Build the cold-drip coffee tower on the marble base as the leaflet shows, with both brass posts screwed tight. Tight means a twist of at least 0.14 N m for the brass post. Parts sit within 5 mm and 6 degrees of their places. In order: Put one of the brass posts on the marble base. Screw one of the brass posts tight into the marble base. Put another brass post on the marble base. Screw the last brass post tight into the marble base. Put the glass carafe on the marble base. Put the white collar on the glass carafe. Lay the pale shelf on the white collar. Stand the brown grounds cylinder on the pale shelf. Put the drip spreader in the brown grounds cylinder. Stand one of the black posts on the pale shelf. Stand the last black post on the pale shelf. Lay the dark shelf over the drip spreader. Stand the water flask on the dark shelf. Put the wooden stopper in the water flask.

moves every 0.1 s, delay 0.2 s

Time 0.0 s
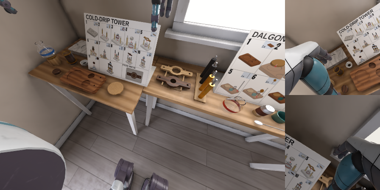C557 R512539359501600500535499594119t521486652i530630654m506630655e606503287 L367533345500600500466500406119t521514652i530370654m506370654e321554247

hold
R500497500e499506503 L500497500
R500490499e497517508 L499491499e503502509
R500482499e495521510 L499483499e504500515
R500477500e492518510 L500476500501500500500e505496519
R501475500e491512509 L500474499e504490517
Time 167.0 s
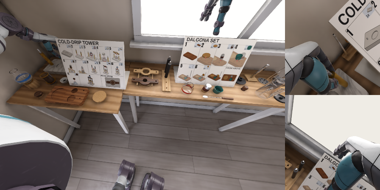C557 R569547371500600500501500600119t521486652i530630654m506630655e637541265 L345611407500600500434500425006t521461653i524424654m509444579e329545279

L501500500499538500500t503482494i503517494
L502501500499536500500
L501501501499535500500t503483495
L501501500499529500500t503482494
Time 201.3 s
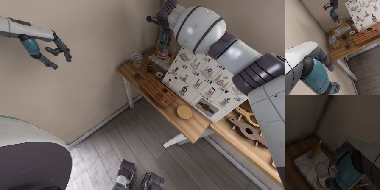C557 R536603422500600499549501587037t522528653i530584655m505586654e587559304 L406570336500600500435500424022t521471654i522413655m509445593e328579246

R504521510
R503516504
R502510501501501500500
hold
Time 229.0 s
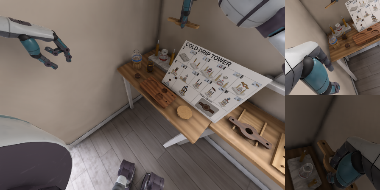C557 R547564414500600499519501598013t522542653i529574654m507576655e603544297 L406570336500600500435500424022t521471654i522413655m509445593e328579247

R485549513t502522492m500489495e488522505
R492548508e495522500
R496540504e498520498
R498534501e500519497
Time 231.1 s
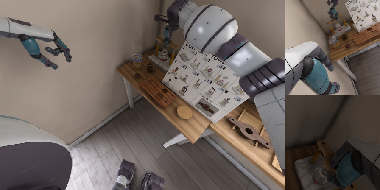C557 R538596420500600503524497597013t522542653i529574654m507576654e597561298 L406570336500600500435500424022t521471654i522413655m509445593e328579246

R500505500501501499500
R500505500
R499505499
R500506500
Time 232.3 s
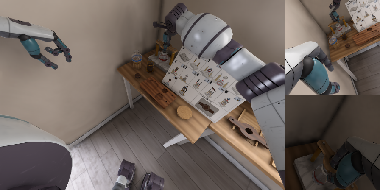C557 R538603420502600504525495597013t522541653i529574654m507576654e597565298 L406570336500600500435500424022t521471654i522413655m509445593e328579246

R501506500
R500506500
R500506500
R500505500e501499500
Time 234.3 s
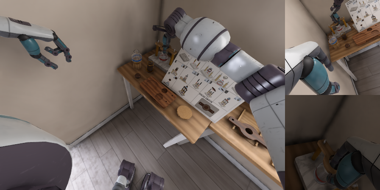C557 R538606420502600505525495597019t521538653i529577655m507578654e597566297 L406570336500600500435500424022t521471654i522413655m509445593e328579247

Rt500495500i501507500m499506500
Rt500498500i501503500m499501500
hold
R500499500i500499500
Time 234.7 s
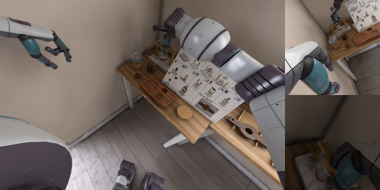C557 R538606420501600505525495597032t521532653i530584654m506585654e597566297 L406570336500600500435500424022t521471654i522413655m509445593e328579247

R500493500
R501484500
R501479500
R500480500
R499487500
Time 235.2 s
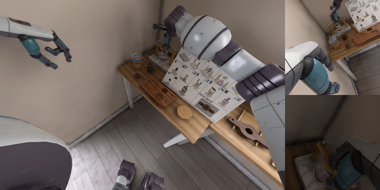C557 R538602420502600505525495597031t521532653i530583654m506584654e597564298 L406570336500600500435500424022t521471654i522413655m509445593e328579246

hold
hold
hold
hold
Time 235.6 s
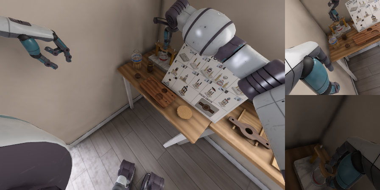C557 R538598420501600505525495597031t521532653i530583654m506584654e597562298 L406570336500600500435500424022t521471654i522413655m509445593e328579246

R495496497500501501500t500497500i500504500m500503500
R489492493499501501500t500493500i500507500m500507500
R480494487499501500500t500490500i500510500m500510500e497496503
R473499482498502500500t500489500i500511500m500511500e495499503
R465506477t500489500i500511500m500511500e493503503
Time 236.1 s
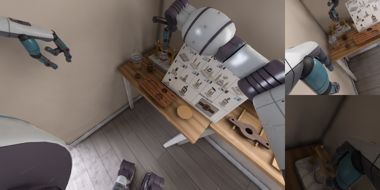C557 R535596418500600504526496596040t521528653i530588654m506588654e596561299 L406570336500600500435500424022t521471654i522413655m509445593e327579247

R462509475t500490500i500509500m500509500
R462515475498501500500
R465519476498502500500
R472522481498502500500
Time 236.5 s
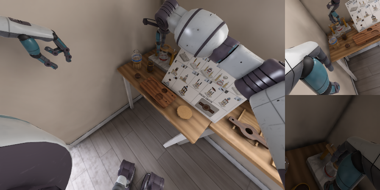C557 R521599409500600503528497596066t521515653i530601655m506601654e593564300 L406570336500600500435500424022t521471654i522413655m509445593e328579247

R479523486498502501500
R487522492
R492519495e496507500
R496515498499500500500
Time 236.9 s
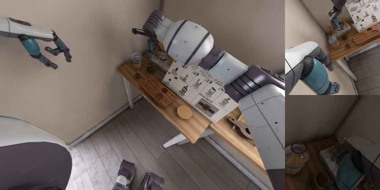C557 R510609401500600501531500595069t521513653i530602655m506602654e589571300 L406570336500600500435500424022t521471654i522413655m509445593e328579247

R499510499
hold
hold
hold
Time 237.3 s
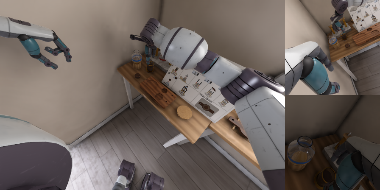C557 R509613400500600500531500595069t521513653i530602655m506602654e588572300 L406570336500600500435500424022t521471654i522413655m509445593e328579247

R500500500
R500502501
R502508502
R503515503
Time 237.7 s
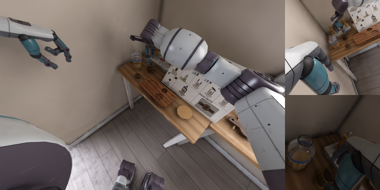C557 R509614400500600500531500595069t521513653i530602655m506602654e588572300 L406570336500600500435500424022t521471654i522413655m509445593e328579247

R503521502
R502523501
R501520500
R500514500
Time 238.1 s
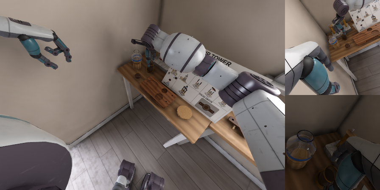C557 R510621401500600499531501595069t521513653i530602655m506602654e588576299 L406570336500600500435500424022t521471654i522413655m509445593e328579246

R499507500e500500500
R499503500
hold
hold
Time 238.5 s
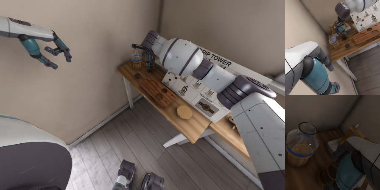C557 R510625401500600500531500595069t521513653i530602655m506602654e588577298 L406570336500600500435500424022t521471654i522413655m509445593e328579247

Rt500506500i500496500m500497500
Rt500507500i500495500m500495500
Ri500495500
Rt500504500i500495500m500495500
Rt500503500i500495500m500495500
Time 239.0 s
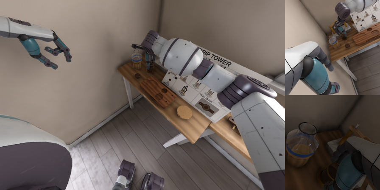C557 R510625401500600500531500595060t521518653i530598655m506599654e588577298 L406570336500600500435500424022t521471654i522413655m509445593e328579247

Rt500503500i500495500m500495500
Rt500503500i500495500m500495500
Rt500504500i500495500m500495500
Rt500499500i500495500m500495500
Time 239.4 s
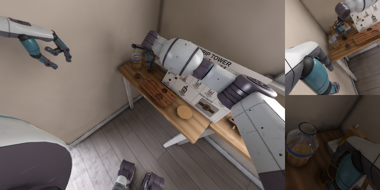C557 R510625401500600500531500595050t521522653i530592655m506593654e588577298 L406570336500600500435500424022t521471654i522413655m509445593e328579247

Ri500495500m500495500
Rt500503500i500498500m500499500
Rt501513498i500496499m500499499
Rt502520497i500492498m500497499
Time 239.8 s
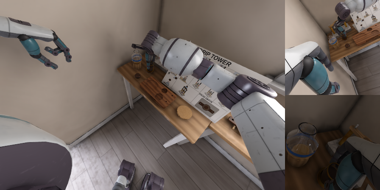C557 R510625401500600500531500595047t521521653i530587655m506588655e588577298 L406570336500600500435500424022t521471654i522413655m509445593e328579247

Rt502520496i500490497m500495498
R501495500t501519496i500487497m500493498
R501487500m501492498
R501474501
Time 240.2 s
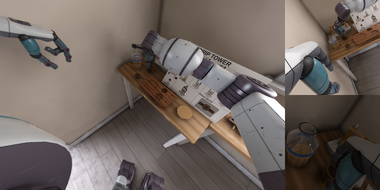C557 R510624401500600500531500595044t521525653i530588654m505590654e588577298 L406570336500600500435500424022t521471654i522413655m509445593e328579246

R501463502
R504454504500498500500e504475506
R508448507500496500500e507470506
R514446512500492500500e510468504
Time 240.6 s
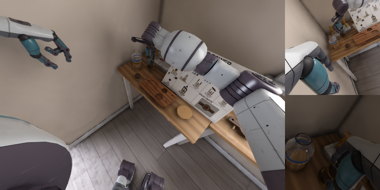C557 R511609402500600500529500596044t521525653i530588654m506589654e589571300 L406570336501600500435500424022t521471654i522413655m509445593e328579246

R519448516500489500500
R525452522500488500500
R530459527500487500500
R534466531500488500500
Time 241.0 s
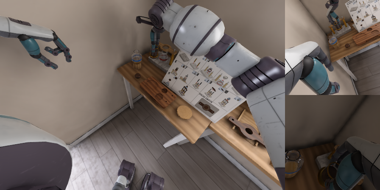C557 R518590408500600500517500599044t521525653i530588654m506589654e593559301 L406570336500600500435500424022t521471654i522413655m509445593e328579247

R536473533501489501500e504480501
R535481532501490501500
R533492529501489500500
R524504522501490500500
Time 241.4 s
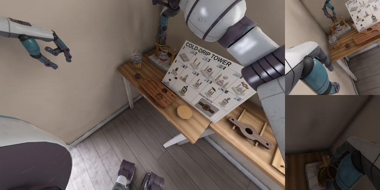C557 R534578423500600499499501600044t521525653i530588654m506589654e594551302 L406570336500600500435500424022t521471654i522413655m509445593e328579246

R515514514501493500500
R507516506
R502513502501499500500
R501507500
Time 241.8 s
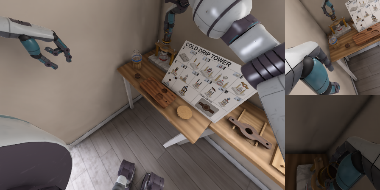C557 R540582428500600499490501599044t521525653i530588654m506589654e592552302 L406570336500600500435500424022t521471654i522413655m509445593e328579246

Rt502519497
hold
hold
hold
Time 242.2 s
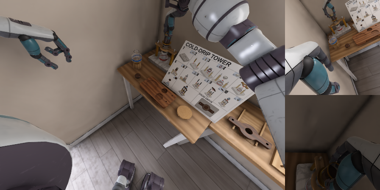C557 R540584428500600500490500599044t521525653i530588654m506589654e593554302 L406570336500600500435500424022t521471654i522413655m509445593e328579246

R499501500
R500503500
R500505499
R501506499499500500500
R500505500
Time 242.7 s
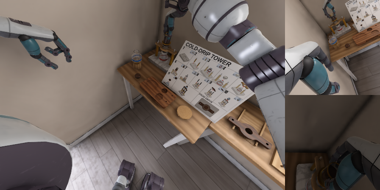C557 R540585428500600500490500599044t521525653i530588654m506589654e593555302 L406570336500600500435500424022t521471654i522413655m509445593e328579246

R500505500
R500505500500500499500
R500505500
R500505500
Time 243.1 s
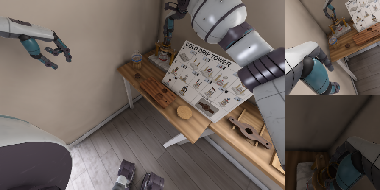C557 R540587428500600499490501599044t521525653i530588654m506589654e593556302 L406570336500600500435500424022t521471654i522413655m509445593e328579246

R500505500
R500505500
R500505500
R500506500e502500499
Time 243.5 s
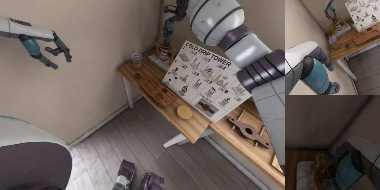C557 R540590428501600499490501599044t521525653i530588654m506589654e592557302 L406570336500600500435500424022t521471654i522413655m509445593e328579246

R500505500
R500505500
R500505499
R500504499
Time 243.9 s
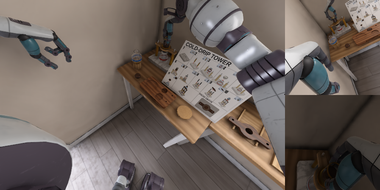C557 R540592428501600499490501599044t521525653i530588654m506589654e593557301 L406570336500600500435500424022t521471654i522413655m509445593e328579246

R500500500
hold
hold
hold
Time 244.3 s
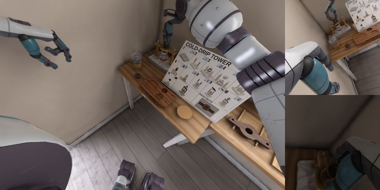C557 R540592428501600499490501599044t521525653i530588654m506589654e593557301 L406570336500600500435500424022t521471654i522413655m509445593e328579247

Rt503519496
hold
Rt502514498i499492499m500495499
Rt500504500i500498500m500499500
Rt499500500i500501500m500501500
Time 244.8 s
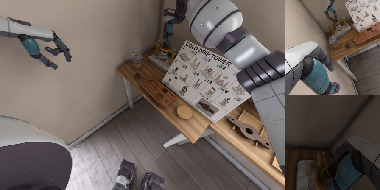C557 R540592428501600499490501599044t522525653i530588654m506589654e593557301 L406570336500600500435500424022t521471654i522413655m509445593e328579247

Rt499499500
Rm500501500
Rt500499500i500501500m500501500
Rt500497500i500503500m500504500
Rt500493500i500509500m500508500
Rt500491500i500511500m500510500
Ri499510500m500508500
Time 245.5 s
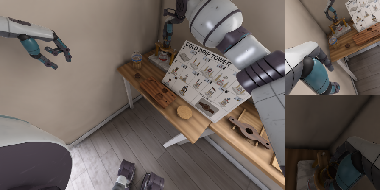C557 R540592428501600499490501599051t522521653i531591655m506593655e593557301 L406570336500600500435500424022t521471654i522413655m509445593e328579247

hold
Rt500499500m500502500
hold
hold
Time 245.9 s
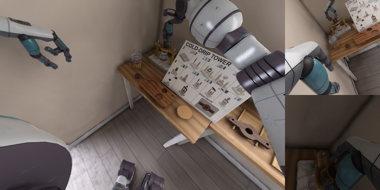C557 R540592428501600499490501599069t521513653i530603655m506602655e593557301 L406570336500600500435500424022t521471654i522413655m509445593e328579247

R500499500
R500496500
R500492500
R500490500
R500489500
R500490500
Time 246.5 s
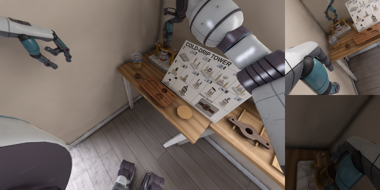C557 R540590428501600499490501599069t521513653i530603655m506603655e593556302 L406570336500600500435500424022t521471654i522413655m509445593e328579247

R500490500
R501491500
R503491499
R508492497
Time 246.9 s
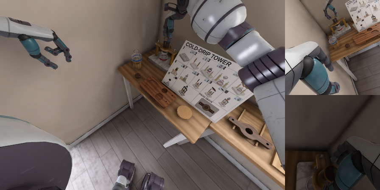C557 R540586428501600499490501599069t521513653i530603655m506603655e593554302 L406570336500600500435500424022t521471654i522413655m509445593e328579247

R515493495500499500500
R523493491501496500500
R531492487501492500500e526500485
R540490482501489500500e534499478
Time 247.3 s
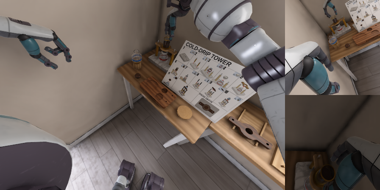C557 R544583427501600500489501599069t521513653i530603655m506603655e597554300 L406570336501600500435500424022t521471654i522413655m509445593e328579246

R547488476502487499500
R549491469503487499500
R547494464502488500500
R544499461502489500500e542508461
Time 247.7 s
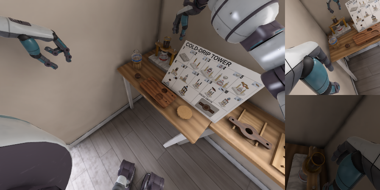C557 R561579418502600503473498596069t521513653i530603655m506603655e612555289 L406570336501600500435501424022t521471654i522413655m509445593e328579246

R542503458502491500500
R541507457503493500500
R541508457503495500500
R541512458502498499500
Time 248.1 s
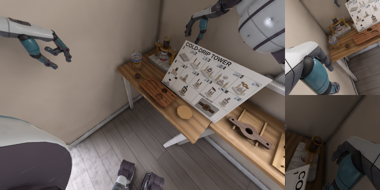C557 R580579400503600508459493591069t521513653i530603655m506603655e629559272 L406570336501600500435501424022t521471654i522413655m509445593e328579246

R541513459502500499500e531508449
R540514459503501500500e529507448
R541514460503502500500e526506447
R541517460502502500500e522506447
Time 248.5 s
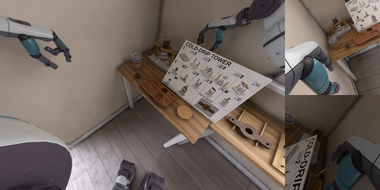C557 R595583386504599512457490590069t521513653i530603655m506603655e642563251 L406570336501600500435501424022t521471654i522413655m509445593e328579246

R541517461502503500500e520503446
R540519461503503499500
R540520461503503499500
R539522461502503499500
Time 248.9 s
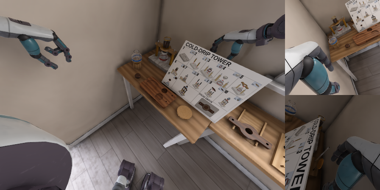C557 R611590369505598517461486591069t521513653i530603655m506603655e651565229 L406570336501600500435501424022t521471654i522413655m509445593e328579246

R537525462502502500500
R532531464502501500500
R527537468502500499500e505495456
R517540475502499499500
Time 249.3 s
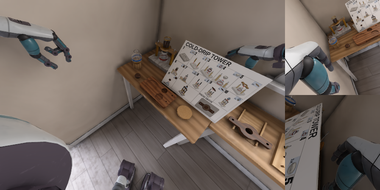C557 R627599354506598521463483591069t521513653i530603655m506603655e655565207 L406570336501600500435501424022t521471654i522413655m509445593e328579247

R509539482
R503535490
R501529496
R500522499
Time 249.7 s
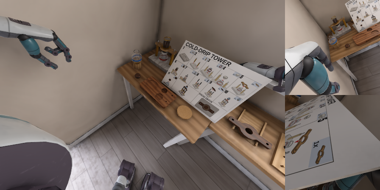C557 R633615344507597523462481591069t521513653i530603655m506603655e655566197 L406570336501600500435501424022t521471654i522413655m509445593e328579247

R500515499500500500500
R500507500
hold
hold
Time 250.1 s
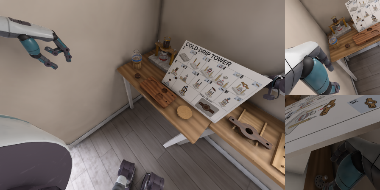C557 R633623343507597523462481591069t521513653i530603655m506603655e655568196 L406570336500600500435500424022t521471654i522413655m509445593e328579247

R500501500t500501500
R500507500t500504500i500496500m500496500
R501513500t500508500i500493500m500493500
R501518500t500510500i500490500m500490500
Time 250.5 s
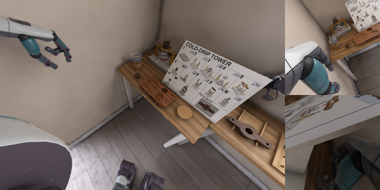C557 R633624343507597523462481591068t521514653i530602655m506602655e655568197 L406570336500600500435500424022t521471654i522413655m509445593e328579247

R501518500t500511500i500489500m500489500
R500516500t500510500i500489500m500489500
R499512500t500510500i500495500m500495500
Rt500503500i500495500m500495500
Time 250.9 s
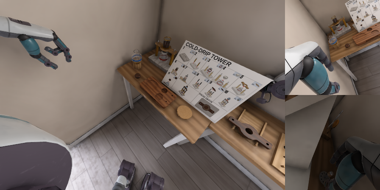C557 R634632343507597523462481591040t522528654i529588655m506588655e654571197 L406570336500600500435500424022t521471654i522413655m509445593e328579247

Rt500503500i500496500m500497500
Rt500501499i500497499m500498499
Rt500508498i500494499m500497499
Rt500502500i500498500m500497500
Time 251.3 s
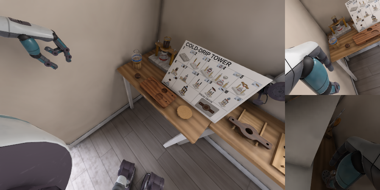C557 R633633343507597523462481591033t522531653i529584655m506584654e654571197 L406570336500600500435500424022t521471654i522413655m509445593e328579247

Rt500502501i500497501m500496501
Rt500501501i500497501m500496501
Rt500504500i500495500m500495500
Rt500505500i500494500m500494500
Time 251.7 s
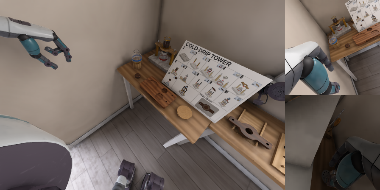C557 R633633343507597523462481591025t522535653i529580655m506580655e654571197 L406570336500600500435500424022t521471654i522413655m509445593e328579247

Rt500505500i500494500m500494500
Rt500504500i500494500m500495500
Rt500505500i500494500m500494500
Rt499505500i500494500m500494500
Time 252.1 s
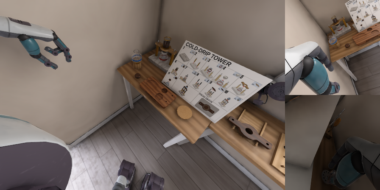C557 R633633343507597523462481591013t522540653i529573655m506573655e654571197 L406570336500600500435500424022t521471654i522413655m509445593e328579247

Rt499505500i500494500m500494500
Rt500502499i500498499m500499499
Rt500506498i500497498m500498498
Rt501510496i500496497m500497497
